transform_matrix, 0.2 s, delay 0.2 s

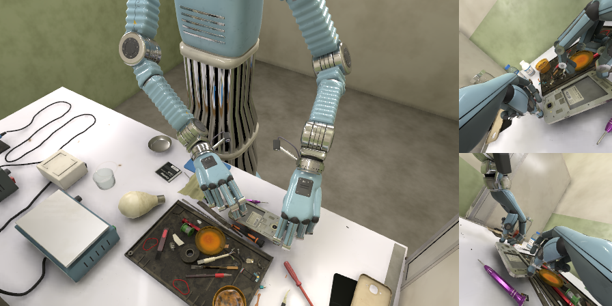R 415 306 55, 18 49 -85, 56 66 50, 36, tips 16 63 127, 25 115 127, 6 115 127, -9 63 72, -20 61 63. L 399 441 42, 0 1 -100, -98 -21 -1, 20, tips 17 -73 127, 26 -109 128, 7 -109 127, -9 -63 71, -21 -60 63. Camera 772 489 679, -60 -34 -72, -52 86 2
right matrix: -0.812 0.557 0.175 0.415 0.562 0.664 0.494 0.306 0.159 0.499 -0.852 0.055; gripper: 0.036; thumb: 0.016 0.063 0.127; index: 0.025 0.115 0.127; middle: 0.006 0.115 0.127; ring: -0.009 0.063 0.072; little: -0.020 0.061 0.063
left matrix: 0.209 -0.978 0.004 0.399 -0.978 -0.209 0.011 0.441 -0.010 -0.006 -1.000 0.042; gripper: 0.020; thumb: 0.017 -0.073 0.127; index: 0.026 -0.109 0.128; middle: 0.007 -0.109 0.127; ring: -0.009 -0.063 0.071; little: -0.021 -0.060 0.063

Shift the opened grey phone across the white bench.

right matrix: -0.834 0.531 0.153 0.409 0.526 0.678 0.513 0.306 0.169 0.508 -0.845 0.059; gripper: 0.019; thumb: 0.018 0.069 0.126; little: -0.020 0.061 0.062
left matrix: 0.244 -0.970 0.001 0.388 -0.970 -0.244 0.004 0.433 -0.003 -0.001 -1.000 0.044; gripper: 0.019; thumb: 0.017 -0.073 0.128; index: 0.026 -0.106 0.127; ring: -0.009 -0.063 0.072; little: -0.020 -0.060 0.062
